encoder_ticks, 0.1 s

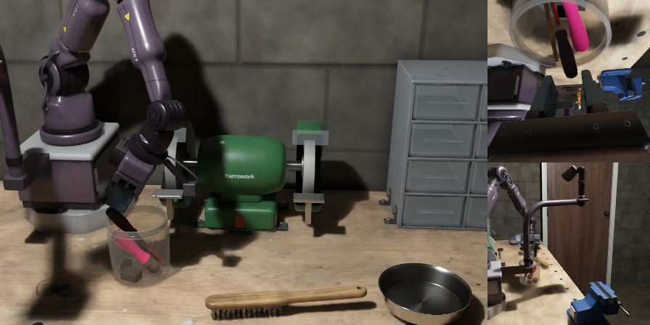R joints 36 35 -11 112 -13 61 -36, 177 -253 159, -51 9 -85, -4 -100 -9, 36. Camera 479 -1205 617, -8 92 -38, 100 8 -1
2458,2444,1926,3318,1895,2739,1636,36

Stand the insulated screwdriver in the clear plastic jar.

2457,2410,1925,3276,1897,2813,1619,36
